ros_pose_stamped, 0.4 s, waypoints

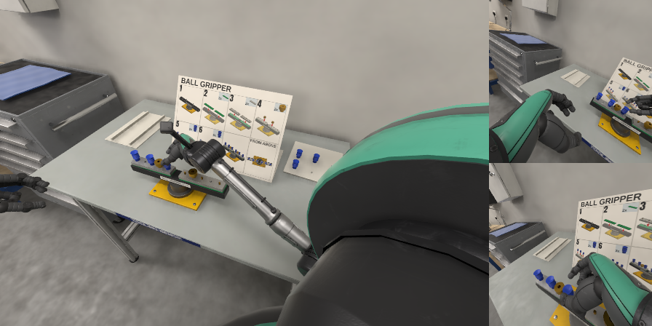R 567 -197 142, 56 51 -65, 70 -72 4, 18, tips 15 23 124, 15 71 126, 6 43 72, -10 40 65, -21 39 58. L 588 93 183, -15 -75 -64, -98 20 0, 40, tips 15 -19 124, 24 -75 125, 7 -74 125, -10 -40 66, -22 -39 59. Base. Head -42 43. Camera 73 -55 567, 53 -49 -70, -67 -74 2
right_pose: {position: {x: 0.5675, y: -0.1969, z: 0.1425}, orientation: {x: -0.839, y: -0.349, z: -0.393, w: 0.140}}
right_gripper: {position: 0.0184}
right_thumb: {thumb_x: 0.0153, thumb_y: 0.0233, thumb_z: 0.1243}
right_index: {index_x: 0.0148, index_y: 0.0706, index_z: 0.1259}
right_middle: {middle_x: 0.0061, middle_y: 0.0428, middle_z: 0.0722}
right_ring: {ring_x: -0.0099, ring_y: 0.0403, ring_z: 0.0648}
right_little: {little_x: -0.0214, little_y: 0.0388, little_z: 0.0584}
left_pose: {position: {x: 0.5882, y: 0.0934, z: 0.1831}, orientation: {x: 0.574, y: -0.701, z: 0.267, w: 0.328}}
left_gripper: {position: 0.0402}
left_thumb: {thumb_x: 0.0149, thumb_y: -0.0193, thumb_z: 0.1241}
left_index: {index_x: 0.0241, index_y: -0.0747, index_z: 0.1254}
left_middle: {middle_x: 0.0067, middle_y: -0.0742, middle_z: 0.1250}
left_ring: {ring_x: -0.0096, ring_y: -0.0402, ring_z: 0.0661}
left_little: {little_x: -0.0215, little_y: -0.0393, little_z: 0.0593}
base: {forward: 0.0000, left: 0.0000, turn_left: 0.000}
head: {pan: -0.733, tilt: 0.751}

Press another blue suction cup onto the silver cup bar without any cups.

right_pose: {position: {x: 0.4482, y: -0.3015, z: 0.1565}, orientation: {x: -0.815, y: -0.410, z: -0.376, w: 0.164}}
right_gripper: {position: 0.0185}
right_thumb: {thumb_x: 0.0154, thumb_y: 0.0237, thumb_z: 0.1243}
right_index: {index_x: 0.0146, index_y: 0.0697, index_z: 0.1258}
right_middle: {middle_x: 0.0061, middle_y: 0.0438, middle_z: 0.0742}
right_ring: {ring_x: -0.0100, ring_y: 0.0403, ring_z: 0.0653}
right_little: {little_x: -0.0215, little_y: 0.0390, little_z: 0.0599}
left_pose: {position: {x: 0.5880, y: 0.0933, z: 0.1831}, orientation: {x: 0.575, y: -0.701, z: 0.267, w: 0.328}}
left_gripper: {position: 0.0404}
left_thumb: {thumb_x: 0.0151, thumb_y: -0.0197, thumb_z: 0.1242}
left_index: {index_x: 0.0241, index_y: -0.0744, index_z: 0.1254}
left_middle: {middle_x: 0.0067, middle_y: -0.0738, middle_z: 0.1250}
left_ring: {ring_x: -0.0096, ring_y: -0.0402, ring_z: 0.0662}
left_little: {little_x: -0.0214, little_y: -0.0393, little_z: 0.0594}
base: {forward: -0.0001, left: 0.0000, turn_left: 0.000}
head: {pan: -0.730, tilt: 0.750}
